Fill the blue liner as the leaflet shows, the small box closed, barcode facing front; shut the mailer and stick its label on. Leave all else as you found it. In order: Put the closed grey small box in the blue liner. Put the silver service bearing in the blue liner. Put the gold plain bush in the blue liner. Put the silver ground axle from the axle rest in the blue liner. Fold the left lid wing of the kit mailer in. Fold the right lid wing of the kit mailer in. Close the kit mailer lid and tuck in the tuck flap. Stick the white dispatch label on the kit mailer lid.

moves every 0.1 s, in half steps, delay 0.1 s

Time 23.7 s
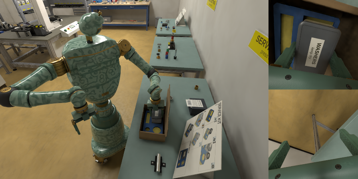C539 R431670370511598483583500556110e354606369 L534701415511599489598488482067e534660492

L501506504511500511500
L503514497515500514500
L503514495513500514500
L504512493506500508500
L504514493
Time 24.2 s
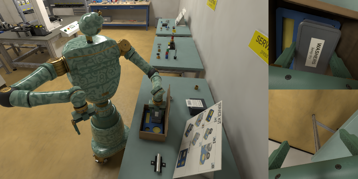C539 R431670370511598483583500556110e354606368 L534702416500600499598499481067e534658488

L502514494
hold
L501504498
hold
hold
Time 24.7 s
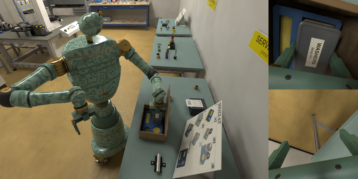C539 R431670370511598483583500556110e354606368 L534704415500600500598500481067e533658487

hold
hold
L500496500
hold
hold
hold
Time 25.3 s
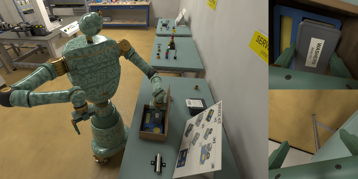C539 R431670370512598483583500556110e354606369 L534704415500600500598500481067e533658487

L499508502e492510500
L499516502500500500510
hold
hold
hold
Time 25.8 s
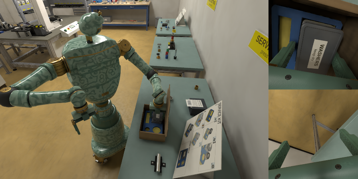C539 R431670370512598483583500556110e354606369 L534706415500600500598500482077e532660487

hold
hold
L500496500
L500474500
L499450502
L496440514501496498500
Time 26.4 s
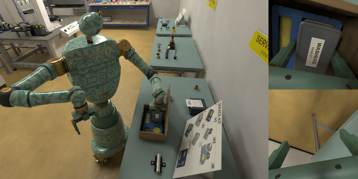C539 R431670370511598483583500556110e354606369 L534704415500600500598500481077e533659487

L492444529502490501500
L487454559502478501500
L481468588502468501500
L480476606502460501500e535472594
L485480612503454503500e530468599
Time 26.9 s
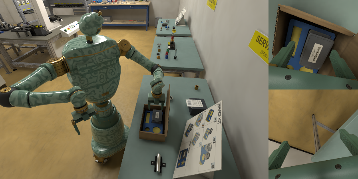C539 R431670370512598483583500556110e354606369 L531690429501600500600499499077e543650502

L496486611503452503500e524462604
L507490607504450501500e517456606
L517496600504448501500
L527500592502448501500
L540508583502448501500
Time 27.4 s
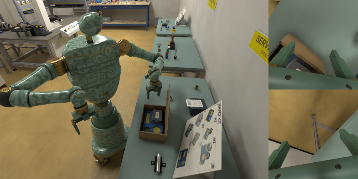C539 R431670370512598483583500556110e354606369 L532687454500600501592499539077e547641523

L549512571502448501500
L559518557500448500500
L566524547500448500500
L575530536500448500500
L580534525498448499500
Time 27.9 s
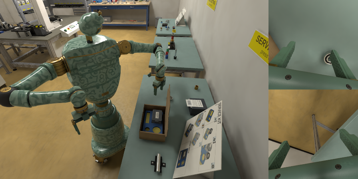C539 R431670370512598483583500556110e354606369 L545692471499600502564499577077e546626542

L583540514499450498500
L583542505499452498500
L568538499498462499500
L549528496498472499500
L526514496499486498500
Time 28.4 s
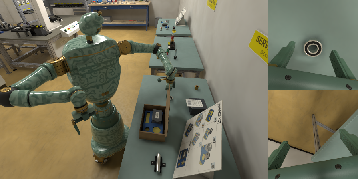C539 R431670370512598483583500556110e354606369 L568703475499600500523500597077e546630541

hold
hold
L498500499500500500500
hold
L500502500
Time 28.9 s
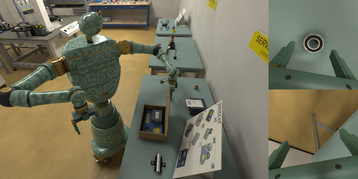C539 R431670370512598483583500556110e354606369 L570704474500600500519500598077e546631540

L499520502
L499538502
L499542502
L500536500
L498520499
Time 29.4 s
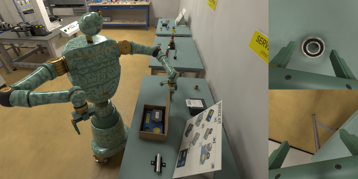C539 R431670370511598483583500556110e354606369 L570710475499600500519500598077e545634539

hold
hold
L500498500500500500460
L500498500500500500460
L500500500500500500460
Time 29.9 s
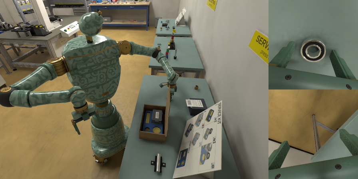C539 R431670370512598483583500556110e354606369 L570713475500600500519500598075e545636539

L500500500500500500460
L500500500500500500490
L500500500500500500490
L499500502500500500490
hold
hold
L500500500
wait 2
L498476499
L490450499498500499500
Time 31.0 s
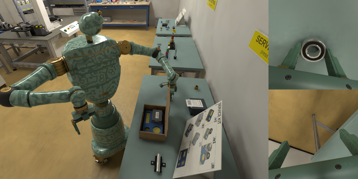C539 R431670370511598483583500556110e354606369 L570713475499600500519500598051e545636539

L468438496494500500500
L442438491489500501500
L422440483485500502500
L412442475485500502500
L411444462485500502500
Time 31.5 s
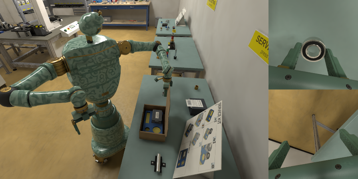C539 R431670370511598483583500556110e354606369 L554696471500600490519510598051e545621545

L416446451485500502500
L424450436485500500500
L431456424488500499500
L442464412490498497500
L455472405493498496500
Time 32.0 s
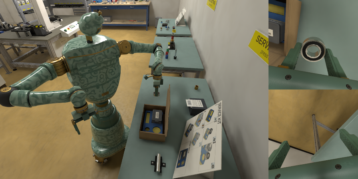C539 R431670370511598483583500556110e354606369 L537685456500598480519520596051e546628541

L465480398497498495500
L474488394500500494500
L483496392504500493500e491546371
L489502394506500493500
L495510395508498494500
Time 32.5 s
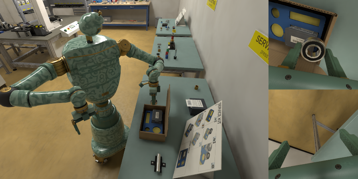C539 R431670370511598482583500556110e354606369 L529682429505598481519518596051e546645510

L499516396508498494500
L502522397510500494500
L506528400512500493500e451506390
L508532407512500493500
L507536417512500493500
